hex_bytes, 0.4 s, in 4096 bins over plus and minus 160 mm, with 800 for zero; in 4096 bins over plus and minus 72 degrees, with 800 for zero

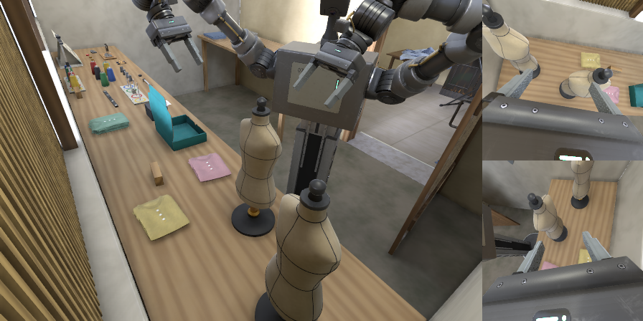R -140 221 762, 51 78 -36, -57 0 -82, 74. L 184 251 640, -59 75 -30, -46 0 89, 110. Camera 1582, 1 58 81, 100 -2 0

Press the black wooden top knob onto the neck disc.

done
